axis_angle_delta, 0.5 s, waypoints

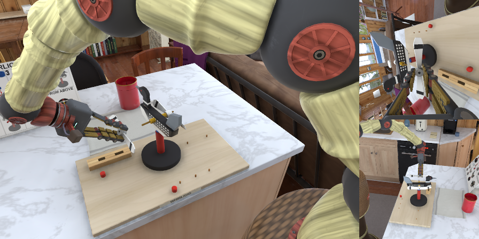R 633 168 202, 2 -76 -65, 4 65 -76, 21. Base. Camera 31 328 692, 67 -43 -60, -55 -84 -2

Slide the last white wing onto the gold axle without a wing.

position: 0.3 -0.7 0.6; rotation: -1.00 0.03 0.09 22.3; gripper: 0.0
base: 0.0 0.0 0.0
